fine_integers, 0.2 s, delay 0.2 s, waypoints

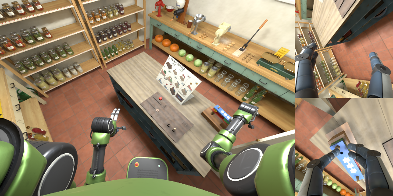R 438 -626 185, 1 -2 -100, -19 98 -2, 19, tips 0 -18 145, 12 18 146, -12 18 146. L 369 222 271, 70 0 -72, -72 0 -70, 126, tips 0 75 145, 12 -74 147, -12 -74 147. Base. Camera 99 6 988, 54 3 -84, 6 -100 0
43776,-62639,18534,-2993,31213,-331,1912,0,-1845,14515,1151,1776,14640,-1152,1778,14630,36883,22237,27059,-17715,17692,-7168,12610,0,7517,14544,1151,-7403,14656,-1152,-7403,14656,0,0,0

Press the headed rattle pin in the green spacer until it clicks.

43606,-60239,20198,-3002,31297,83,2382,0,-2289,14729,1151,1884,14665,-1151,1884,14654,37056,22019,27069,-17774,17725,-7046,12610,0,7519,14542,1151,-7410,14652,-1152,-7410,14652,-31,-24,-1
